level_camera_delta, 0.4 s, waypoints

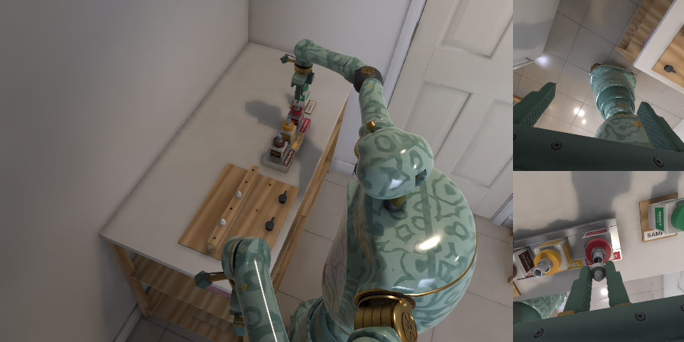R 202 1099 1294, -1 100 0, 39 1 92, 19. L 2 884 348, 0 100 0, 15 0 99, 110. Base. Camera 1292, 2 77 63, 100 -3 0

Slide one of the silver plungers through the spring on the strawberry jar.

R500518500500500500495 L500500500 B500500500
